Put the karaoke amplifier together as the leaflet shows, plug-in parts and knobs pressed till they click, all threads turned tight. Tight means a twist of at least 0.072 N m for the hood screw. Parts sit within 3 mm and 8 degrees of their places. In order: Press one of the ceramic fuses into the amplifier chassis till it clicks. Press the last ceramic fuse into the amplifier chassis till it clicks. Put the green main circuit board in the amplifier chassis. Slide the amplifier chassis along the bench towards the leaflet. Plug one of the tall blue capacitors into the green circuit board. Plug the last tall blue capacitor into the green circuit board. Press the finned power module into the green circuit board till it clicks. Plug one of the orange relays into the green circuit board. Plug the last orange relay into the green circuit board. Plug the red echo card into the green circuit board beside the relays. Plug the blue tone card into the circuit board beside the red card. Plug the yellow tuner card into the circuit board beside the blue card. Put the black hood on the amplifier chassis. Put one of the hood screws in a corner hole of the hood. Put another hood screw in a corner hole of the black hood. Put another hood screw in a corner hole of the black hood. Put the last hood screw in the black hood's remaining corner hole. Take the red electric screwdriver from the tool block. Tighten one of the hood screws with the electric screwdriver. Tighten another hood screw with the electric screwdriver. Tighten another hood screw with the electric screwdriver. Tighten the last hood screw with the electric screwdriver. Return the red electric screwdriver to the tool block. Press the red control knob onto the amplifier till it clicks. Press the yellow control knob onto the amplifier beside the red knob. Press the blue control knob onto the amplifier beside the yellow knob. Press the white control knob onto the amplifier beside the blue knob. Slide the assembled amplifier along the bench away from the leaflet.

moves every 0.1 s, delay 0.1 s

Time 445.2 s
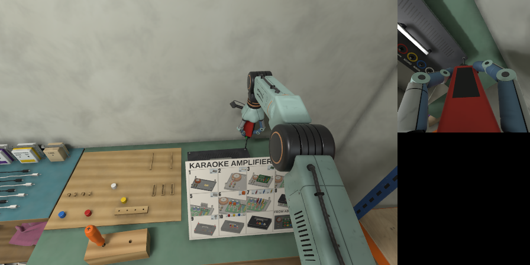C541 R558640416504600509589493546042t500473645i535507646m486519643e556574324

R502508502
R502503502m527468473
R502499501500501500500i445487464m527467472
R502498501500496500500
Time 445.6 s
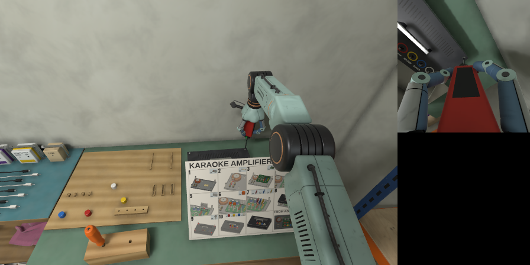C541 R558640416503600509588493547041t500473645i535508646m485519644e556574324

R501497501500490499500i444488464m526467472
R501497500500487499500
R501497499500486499500m529468470
R501497498500489499500
